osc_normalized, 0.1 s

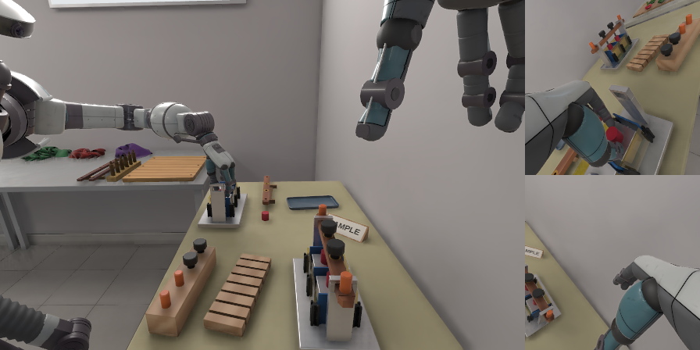R 679 -611 430, 0 0 -100, 100 0 0, 119, tips 21 -14 152, 30 130 154, 6 130 155. L 645 106 99, 1 -2 -100, -49 87 -3, 18, tips 22 -31 153, 23 -84 155, 9 -54 83. Base. Camera 446 -784 461, 35 88 -32, 93 -37 -2

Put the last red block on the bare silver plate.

[0.000, 0.000, 0.000, 0.000, 0.000, 0.000, -1.00, 0.000, 0.000, 0.000, 0.000, 0.000, 0.000, 0.000, 0.000, 0.000, 0.000, 0.000, 0.038, 0.000, 0.000, 0.000, 0.72, 0.000, 0.000, 0.000, 0.000, 0.000, 0.000, 0.000, 0.005, 0.006, 0.000, 0.000, 0.000]
